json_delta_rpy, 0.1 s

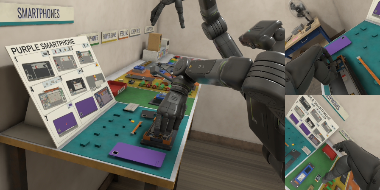R 529 -131 341, 0 0 -100, 100 0 0, 96, tips 15 -12 123, 21 106 124, 4 106 125, -13 107 122, -28 104 102. L 542 218 31, 16 4 -99, -29 -95 -9, 5, tips 18 -32 107, 18 -59 108, 6 -45 65, -10 -42 58, -21 -41 52. Base. Camera 601 900 386, 0 -95 -32, -100 -3 9

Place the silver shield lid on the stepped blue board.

{"left": {"position": {"x": -0.8, "y": -1.3, "z": -2.1}, "rotation": {"roll": -0.3, "pitch": 0.0, "yaw": 1.2}, "grip": 0.00}}
